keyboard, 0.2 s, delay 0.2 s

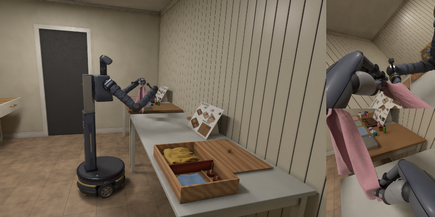R -162 364 2195, -58 77 26, 39 -1 92, 0, tips 15 40 125, 21 51 126, 6 49 126, -12 47 122, -28 49 109. L -244 211 2339, 36 55 -75, -4 82 57, 0, tips 13 -43 124, 22 -50 126, 2 -48 126, -13 -47 122, -28 -49 109. Base. Camera 605, 1 21 98, 100 -4 0

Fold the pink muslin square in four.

R> a1 r12 s14 k1 e1 l3 L> a6 f5 s5 i1 q2 j1
